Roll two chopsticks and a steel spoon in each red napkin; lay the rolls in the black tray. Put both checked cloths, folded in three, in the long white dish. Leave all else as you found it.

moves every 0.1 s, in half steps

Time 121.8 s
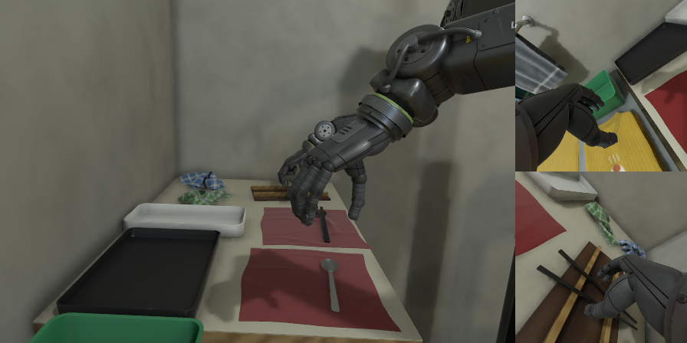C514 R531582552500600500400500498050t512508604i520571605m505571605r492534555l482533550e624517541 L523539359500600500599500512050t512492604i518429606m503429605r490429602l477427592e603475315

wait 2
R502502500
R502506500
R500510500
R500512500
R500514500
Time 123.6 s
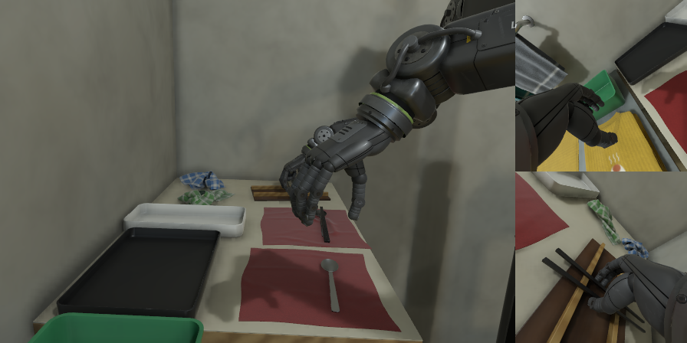C514 R531587552500600500400500497026t513520604i520559605m505558605r492534555l482533550e623518540 L523539359500600500599500512050t512492604i518429606m503429605r490429602l477427592e603475315

Rt500499500i500498500m500498500r499500500
Rt500503500i500497500m500497500
Rt500502500i500498500m500498500
Rt500501500i500498500m500498500
Rt500502500r501500500
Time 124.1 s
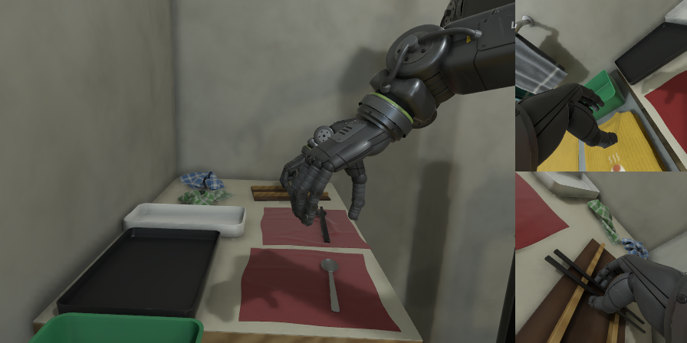C514 R531587552500600500400500497022t513521604i520556605m505556605r491534555l482533550e623518540 L523539359500600500599500512050t512492604i518429606m503429605r490429602l477427592e603475315

Rt501506499i499497500m500497499r501500499l501500499
Rt500505500i500496500m500496500r501500500l501500501
Rt500504500i500495500m500495500
Rt499503500i500495500l500500501
Rt500503500i500496500m500496500
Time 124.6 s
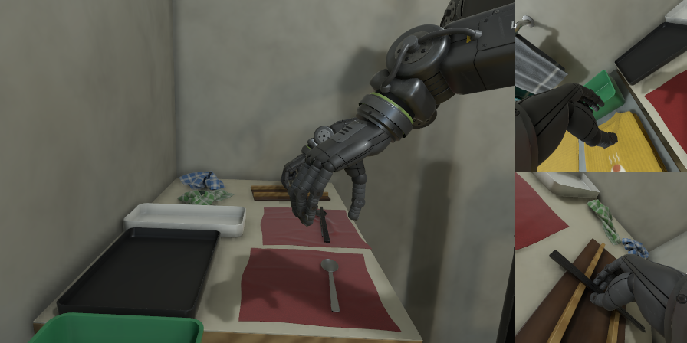C514 R531587552500600500400500497011t513527604i520550605m505551605r492534555l482533550e623518540 L523539359500600500599500512050t512492604i518429606m503429605r490429602l477427592e603475315

Rt500501500i500499500m500499500
Rt501506499i500497499m500498499r499500499l500500499
Rt501508497i499496498m500497498r500500497l500500498
Rl501500498
Rt500508498i499496499m500496499l501500498
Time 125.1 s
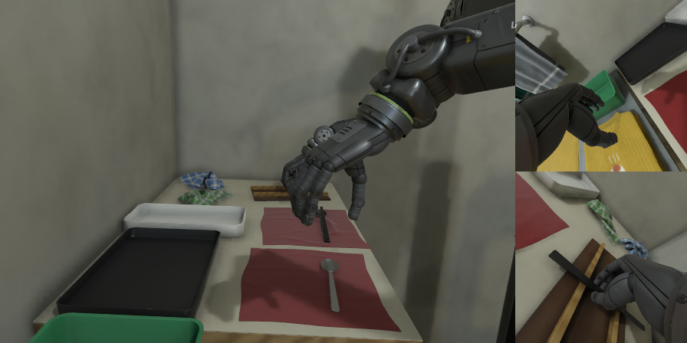C514 R531587552500600500400500497008t513529604i520549605m505549604r492534553l482533548e623518540 L523539359500600500599500512050t512492604i518429606m503429605r490429602l477427592e603475315

Rm500496499r500500498l501500498
Rr500500498l500500498
Ri499495499r499500498l500500498
Rr499500498l500500498
Rr500500498
Rt500501500i501500500m500499500r500501504l500500502
Rt500502500r500500506
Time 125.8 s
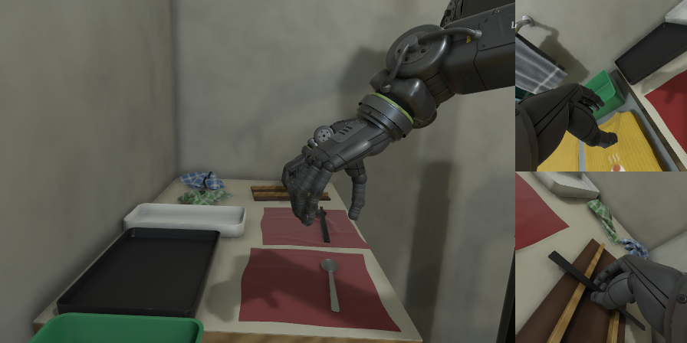C514 R531587552500600500400500497008t512528604i520549606m505549605r492533550l482533545e623518540 L523539359500600500599500512050t512492604i518429606m503429605r490429602l477427592e603475315

Rr500501504
Ri500499499m500499500r500500502l500500501
R502496500t501504500r500500501l500500501
R502492500i499498499l500500501
R502486500t501504499l500500501
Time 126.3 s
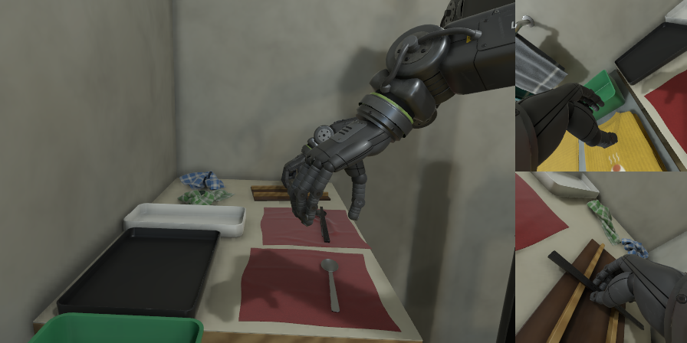C514 R531586552500600500400500497009t513528605i520550605m505550606r492534555l482533549e623517540 L523539359500600500599500512050t512492604i518429606m503429605r490429602l477427592e603475315

R502482500t500504499l500500501
R502478500t500505498m500498499l500500501
R502476500i500497500
R502476500m500497499
R502480500
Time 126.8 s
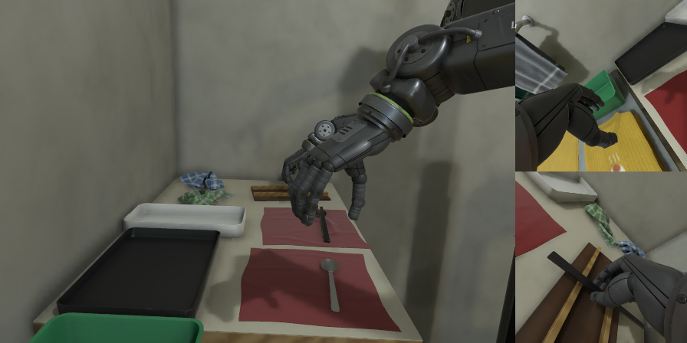C514 R531581552500600500400500497008t513529605i520550606m506550606r492534556l482533550e624516541 L523539359500600500599500512050t512492604i518429606m503429605r490429602l477427592e603475315

R502486500
Rt500506499i499497499
Rt500506498m500497498
Ri499496498
hold
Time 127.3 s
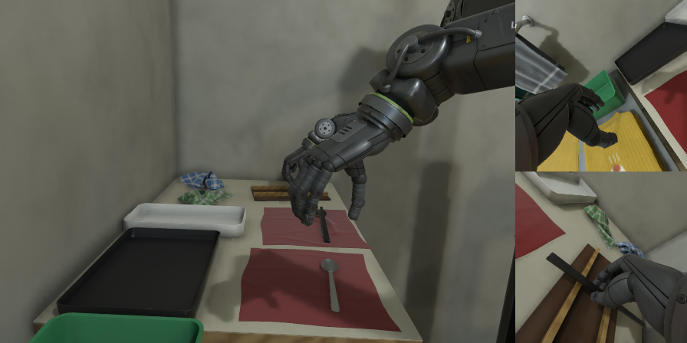C514 R531580552500600500400500497008t512528605i520549605m506549605r492534556l482533550e625516542 L523539359500600500599500512050t512492604i518429606m503429605r490429602l477427592e603475315

Rt501507498
Rm499496499
hold
Rt501506498i500498499m499497499
Rt501510497i499496499m500496498r500500498l501500498
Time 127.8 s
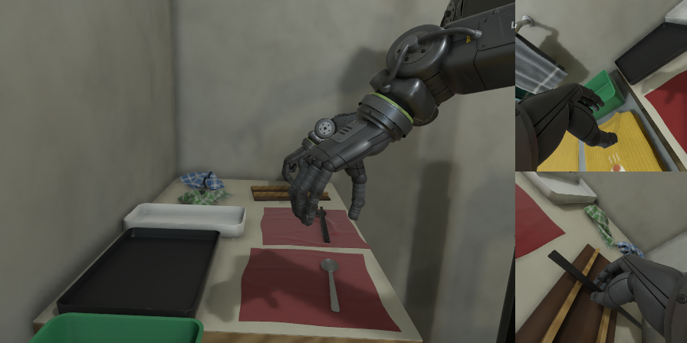C514 R531580552500600500400500497008t512528605i520549605m505549605r492534555l482533550e625516542 L523539359500600500599500512050t512492604i518429606m503429605r490429602l477427592e603475315

hold
Rr500500497
Rl500500498
Rr500500498
Rr500500498l500500498
Rr500500498l500501498
Rt500509497r500500498
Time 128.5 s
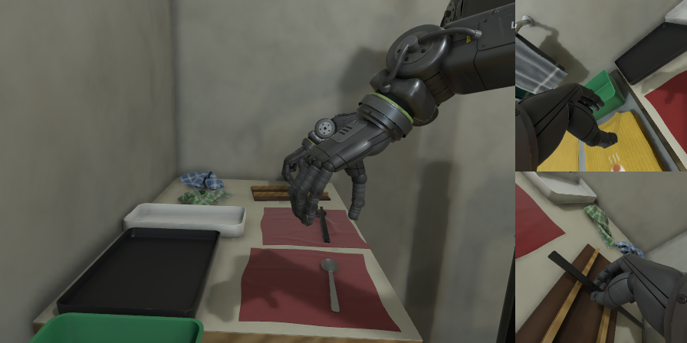C514 R531580552500600500400500497007t513529604i520549605m506549605r492533551l482533546e625516542 L523539359500600500599500512050t512492604i518429606m503429605r490429602l477427592e603475315

Rr500500498l500501498
Rr500500498
Ri499495498r500501498l500501498
hold
hold
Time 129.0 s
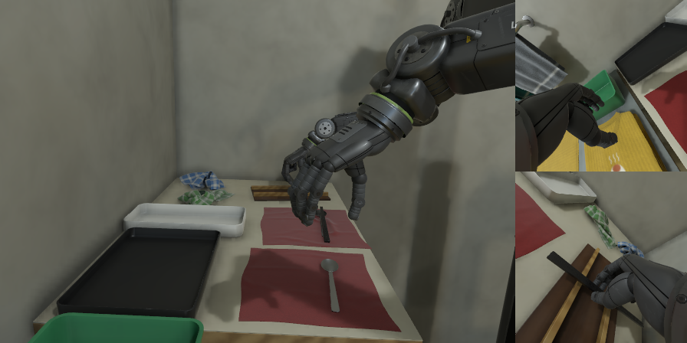C514 R531580552500600500400500497007t512529604i519549605m506549605r492534548l482535543e625516542 L523539359500600500599500512050t512492604i518429606m503429605r490429602l477427592e603475315

Rr499501499
hold
hold
Rr500501499
hold
hold
Rr500501500
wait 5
Rm499495498
hold
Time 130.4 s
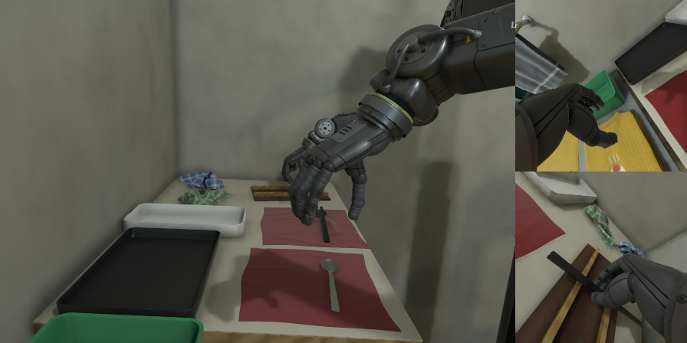C514 R531580552500600500400500497007t512529604i519549605m505549605r492536547l482535543e625516542 L523539359500600500599500512050t512492604i518429606m503429605r490429602l477427592e603475315

hold
hold
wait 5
Rt501509498
hold
hold
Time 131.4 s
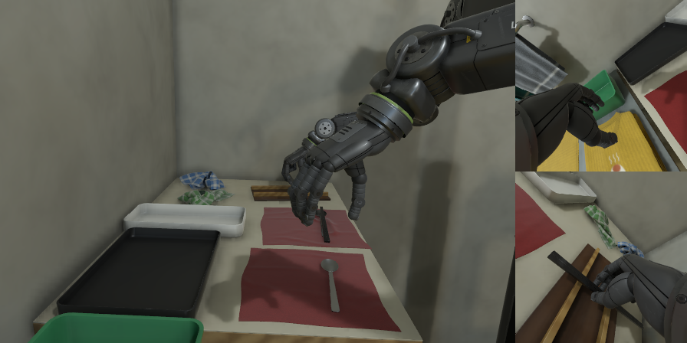C514 R531580552500600500400500497007t512529605i519549605m505549605r492536547l482535543e625516542 L523539359500600500599500512050t512492604i518429606m503429605r490429602l477427592e603475315

Rt501509497
hold
hold
hold
hold
B500501500
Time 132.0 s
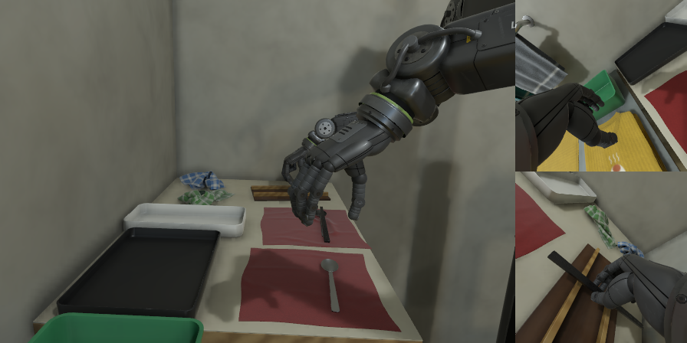C514 R531580552500600500400500497007t512529604i519549605m505549605r492536547l482535543e625516542 L523539359500600500599500512050t512492604i518429606m503429605r490429602l477427592e603475315

B500503500
B500504500
B500505500
B500506500
B500507500
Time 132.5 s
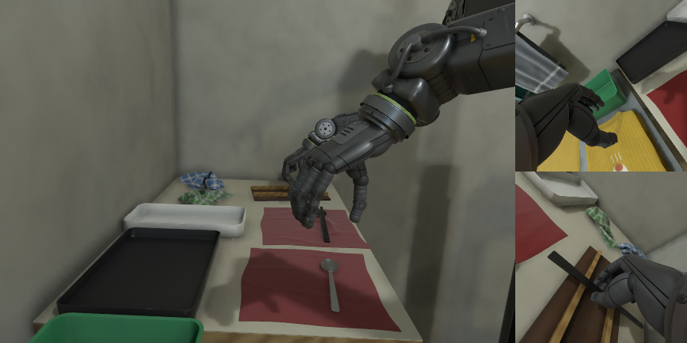C514 R531580549500600500400500497007t512529604i519549605m505549605r492536547l482535543e624516540 L523539357500600500599500512050t512492604i518429606m503429605r490429602l477427592e603475313

Rt500509498 B500508500
B500509500
B500509500
Rt501509497 B500509500
B500510500
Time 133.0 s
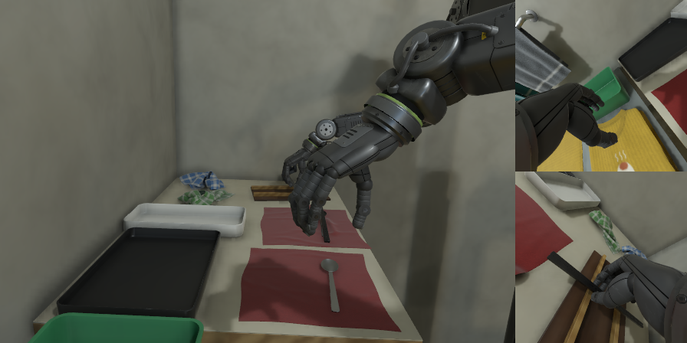C514 R530580544500600500400500497007t511529605i519548605m505549605r492536547l482535543e624516535 L523539352500600500599500512050t512492604i518429606m503429605r490429602l477427592e603475308

B500511500
B500511500
B500510500
B500510500
B500510500
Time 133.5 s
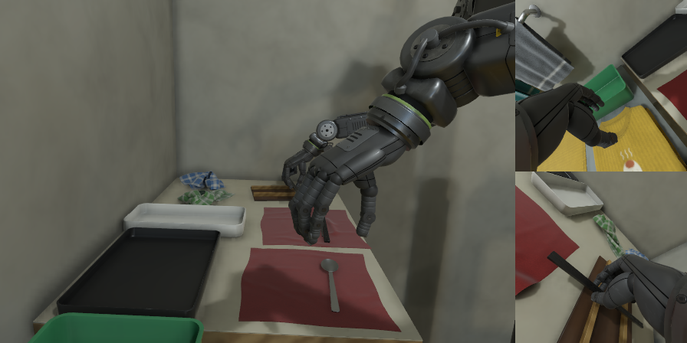C514 R530580538500600500400500497007t511529604i519548605m505549605r492536547l482535543e624516529 L522539346500600500599500512050t512492604i518429606m503429605r490429602l477427592e603475303

B500509500
B500508500
B500507500
B500506500
B500505500
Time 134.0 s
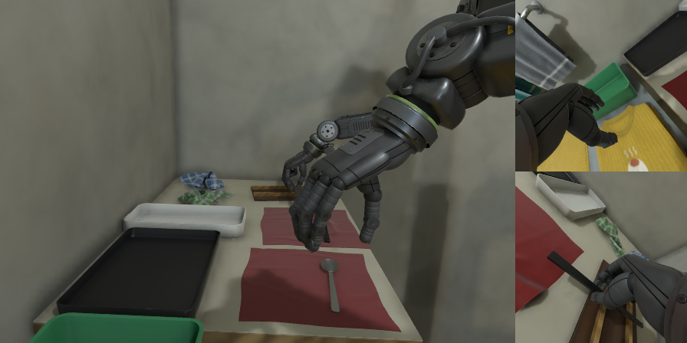C514 R530580534500600500400500497007t511529604i519548605m505549605r492536547l482535543e624516525 L522539342500600500599500512050t512492604i518429606m503429605r490429602l477427592e602475298

B500505500
hold
B500502500
hold
hold
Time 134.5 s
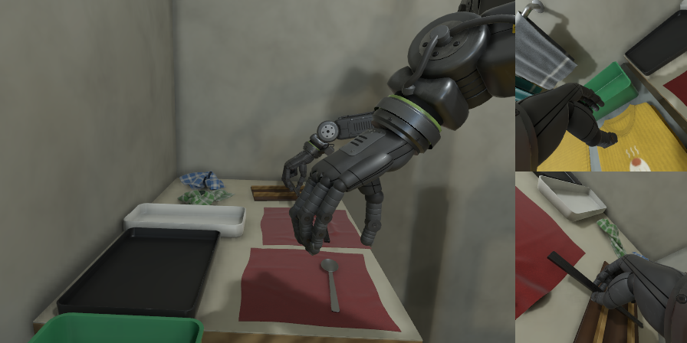C514 R530580533500600500400500497007t511529604i519548605m505549605r492536547l482535543e624516523 L522539341500600500599500512050t512492604i518429606m503429605r490429602l477427592e602475297

hold
hold
hold
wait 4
R501496490
R503494478500500502500
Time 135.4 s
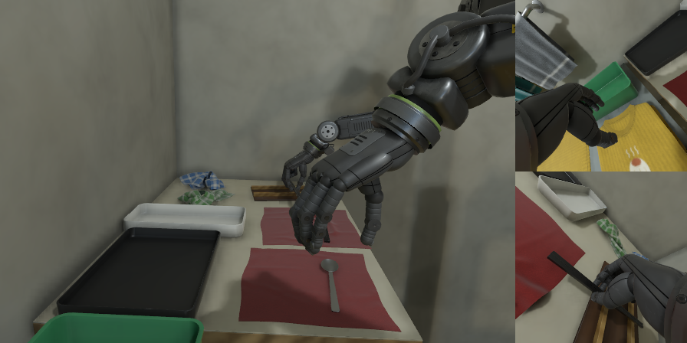C514 R530580533500600500400500497007t511529604i519548605m505549605r492536547l482535543e624516523 L522539341500600500599500512050t512492604i518429606m503429605r490429602l477427592e602475297

R503490462
R504486448500502504500
R504486434500502504500
R504486420500502504500
R504492406500502504500
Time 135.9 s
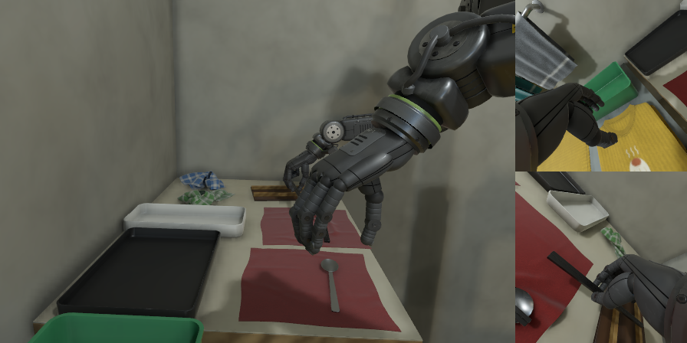C514 R530578521497600500400497498007t511529604i519548605m505549605r492536547l482535543e627519519 L522539341500600500599500512050t512492604i518429606m503429605r490429602l477427592e602475297

R505494394500504504500
R506498388
R506498384500504502500
R506498384
R506498384502502502500t500509498
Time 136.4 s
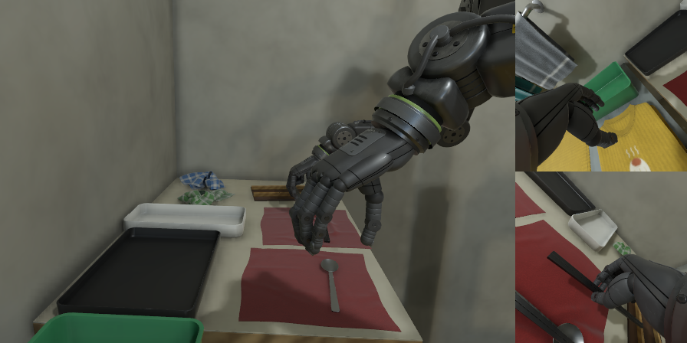C514 R531577498495600500400495500007t511529604i519548605m505549605r492536547l482535543e630527506 L522539341500600500599500512050t512492604i518429606m503429605r490429602l477427592e602475297

R506500384502502502500
R506500386502504502500
R506498386500504502500t501509497e501520426
R508498384500504502500e494512451
R508498386e488508466
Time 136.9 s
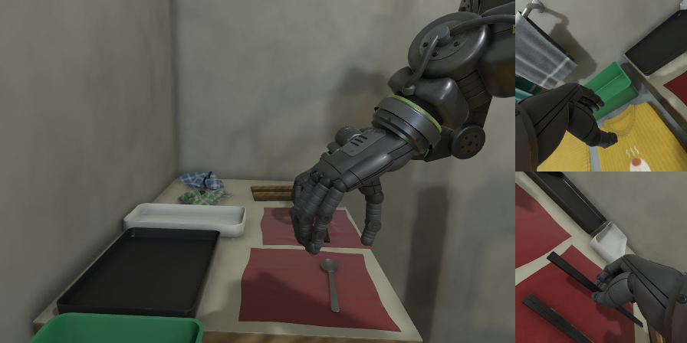C514 R532577473494600501400494503007t511529605i519548605m505549605r492536547l482535543e631532490 L522539340500600500599500512050t512492604i518429606m503429605r490429602l477427592e602475297

R510500386500504502500m500495497e479506477
R510500386e470504482
R510500386500504500500e461502489
R512500387500504500500m500496498e451500488
R512498389502504500500e448498482
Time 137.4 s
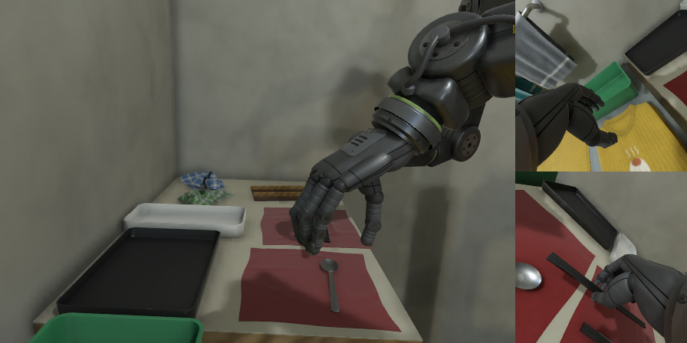C514 R533577448494600502400494506007t511529605i519548605m505549605r492536547l482535543e624533486 L522539340500600500599500512050t512492604i518429606m503429605r490429602l477427592e602475297

R514500389502506500500e457500458
R516502387502506500500e470502432
R518504385504508500500
R520506388504508500500
R517510395506506501500e471494422
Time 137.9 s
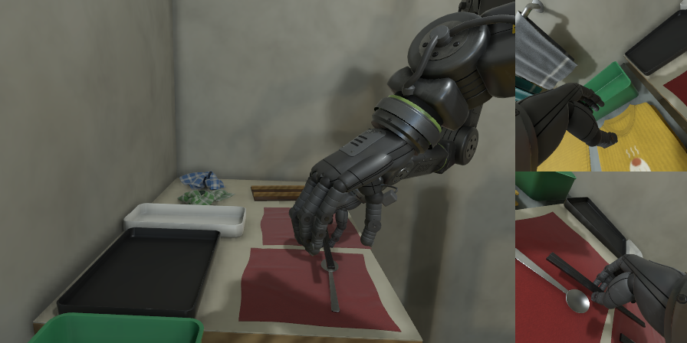C514 R536579424494600505401493511007t511529605i519548605m505549605r492536547l482535543e618533472 L522539340500600500599500512050t512492604i518429606m503429605r490429602l477427592e602475297

R513514407504506500500e455488442
R507520424e446486461
R503524442502502500500e449484470
R501526462e458488479
R501524478e469490486
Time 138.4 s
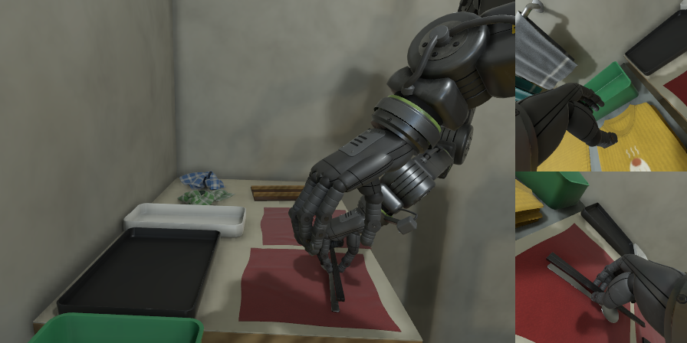C514 R538583407494599508401493513007t511529605i519548605m505549605r492536547l482535543e609531462 L522539341500600500599500512050t512492604i518429606m503429605r490429602l477427592e602475297

R501516490
hold
R502502500
hold
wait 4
R501498504
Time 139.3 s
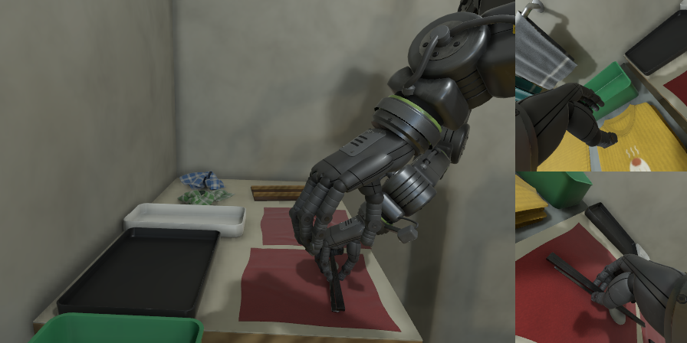C514 R537585406494599508401493513007t511529605i519548605m505549605r492536547l482535543e607530462 L522539340500600500599500512050t512492604i518429606m503429605r490429602l477427592e602475297

hold
hold
hold
Rm500496499
R502502500498502500500
R502504502e488498503
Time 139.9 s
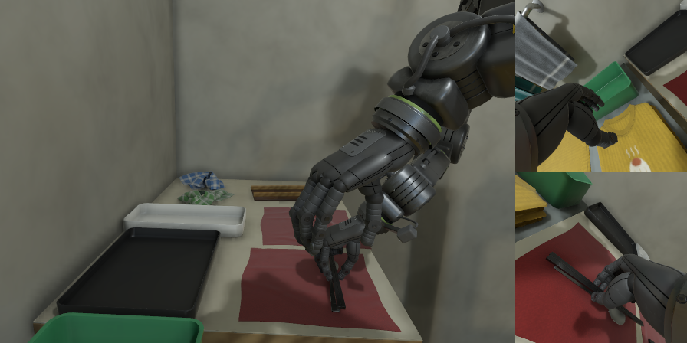C514 R537585406494599508401493513008t511529604i519548605m505549605r492536547l482535543e607530462 L522539340500600500599500512050t512492604i518429606m503429605r490429602l477427592e602475297

R500506502498502498500e481496506
R500508504498502498500e479496507
R500508504m500495498e481494504
R500508502498502498500e483494504
R500508502e483494504
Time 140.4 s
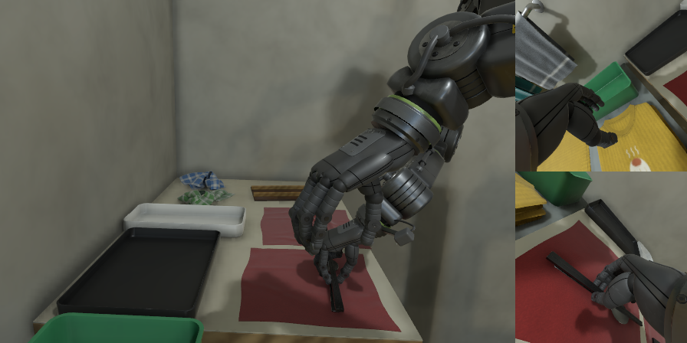C514 R537587406495600507401494515007t511529604i519548605m506549605r492536547l482535543e603529463 L522539340500600500599500512050t512492604i518429606m503429605r490429602l477427592e602475297

R500506502498502500500e483496504
hold
hold
hold
hold
Rt501505499i500498499m500498499
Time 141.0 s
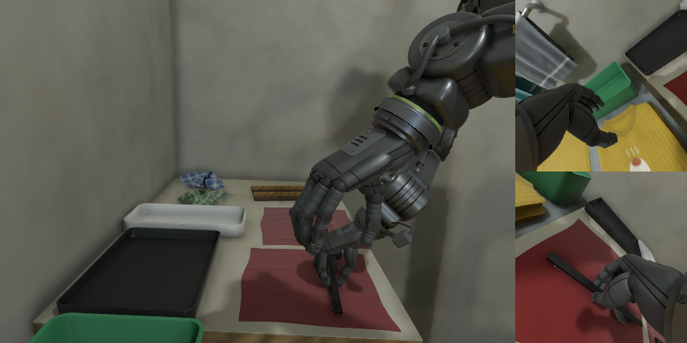C514 R537588406496600506401495516007t511529604i519548605m506549605r492536547l482535543e601529464 L522539340500600500599500512050t512492604i518429606m503429605r490429602l477427592e602475297

Rt501500500i500499500m500499500
Rt500499500i500501500m500501500
Rt500499500i500502500m500502500
Rt500498500i500503500m500503500
Rt500497500i500503500m500503500
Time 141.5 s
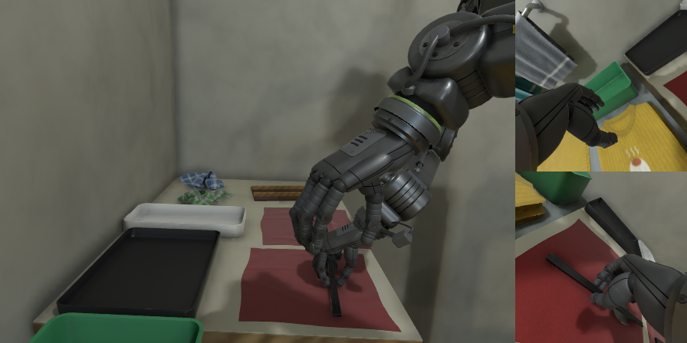C514 R537588406496600506401495516013t512526605i520551605m506552606r492536547l482535543e601529464 L522539340500600500599500512050t512492604i518429606m503429605r490429602l477427592e602475297

Ri500503500m500504500r500499501l500499501
Rr500500503
Rt501499500i500502500r500498505l500498504
Rr500499503
Rt501497500i500504501m500503500r500498503
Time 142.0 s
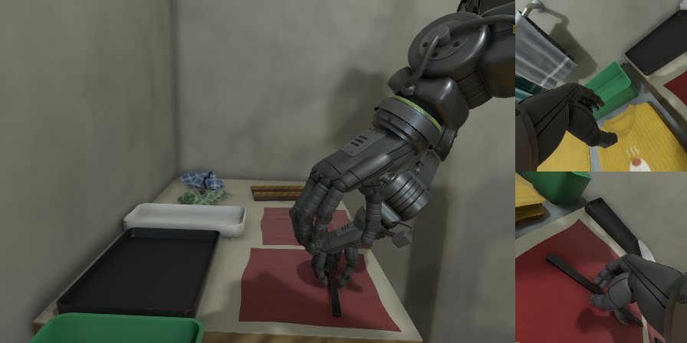C514 R537588406496600506401495516018t512524605i520554605m506555605r492534551l482533546e601529464 L522539340500600500599500512050t512492604i518429606m503429605r490429602l477427592e602475297

Rr500499503l501500504
Ri500503500r500499503
hold
Rr500500502l500500501
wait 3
R502490502
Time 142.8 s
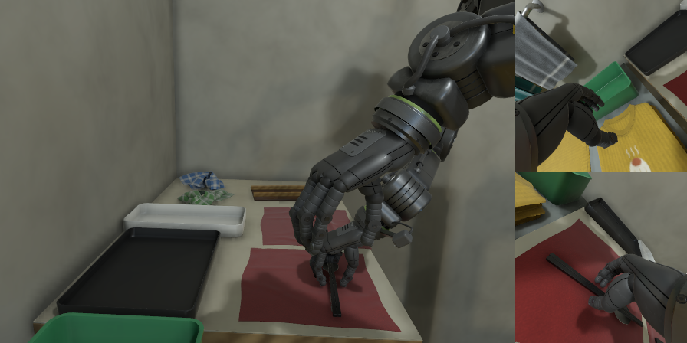C514 R537588406496600506401495516024t513521605i520558605m506558605r492533556l482533550e601529464 L522539340500600500599500512050t512492604i518429606m503429605r490429602l477427592e602475297

R502480502e487496510
R502468502e480494518
R502460502498498500500
R505458507
R509456511500496502500e508504519
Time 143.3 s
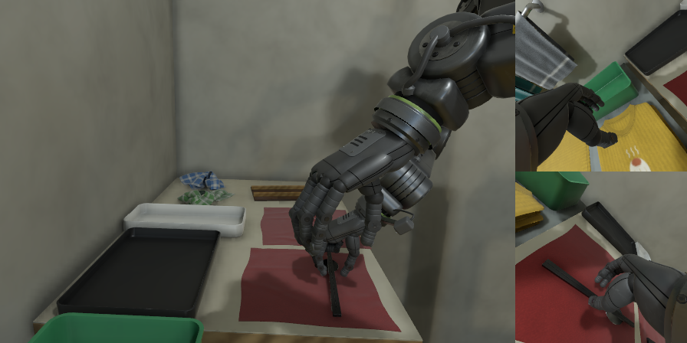C514 R537582406496600505401495515024t513521605i520558605m506558605r492533556l482533550e599528467 L522539340501600500599499512050t512492604i518429606m503429605r490429602l477427592e602475297

R514458516500494504500
R518460520499494506500
R518468520499494508500
R516476518499494506500e521508523
R510486513500496504500
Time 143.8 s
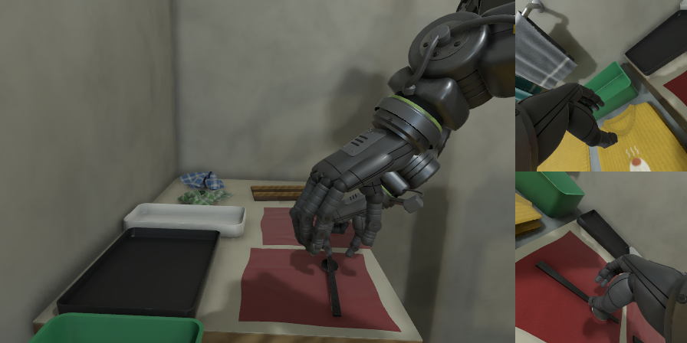C514 R540575410491600505401491511024t513521605i520558605m506558605r492533556l482533550e602530473 L522539340500600500599500512050t512492604i518429606m503429605r490429602l477427592e602475297

R507492507
hold
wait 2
Rt500499500i500502501
Rt500492501i500509502m499505501r500499504l500499501
Rt500481501i499520501m499515501r499501521l501497511
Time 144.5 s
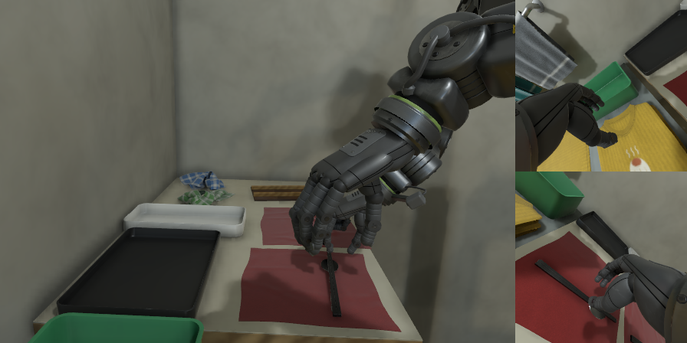C514 R540574410491599504401490510025t513521605i520559606m506558606r492533556l482533550e604530474 L522539340500600500599500512050t512492604i518429606m503429605r490429602l477427592e602475297

Rt500473499i498524499m498523501r497522542l499508532
Rt500476497i498522497m498525499r498549542l496535539
Rm499519498r499550526l493555524
Rr500538506l495545507
Rr500515498l499523497
